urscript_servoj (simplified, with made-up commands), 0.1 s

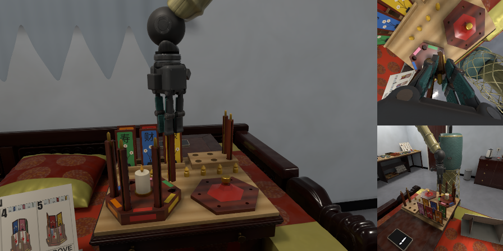R joints 136 16 31 111 -48 -45 -43, 682 -83 448, 0 0 -100, -99 -10 0, 19. Torso joints 667. Base. Camera 166 191 599, 82 -52 -25, -54 -84 -1
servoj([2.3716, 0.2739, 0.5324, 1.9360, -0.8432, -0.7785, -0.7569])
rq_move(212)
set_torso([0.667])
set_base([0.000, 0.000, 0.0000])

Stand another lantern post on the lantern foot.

servoj([2.3670, 0.2704, 0.5301, 1.9347, -0.8453, -0.7732, -0.7550])
rq_move(232)
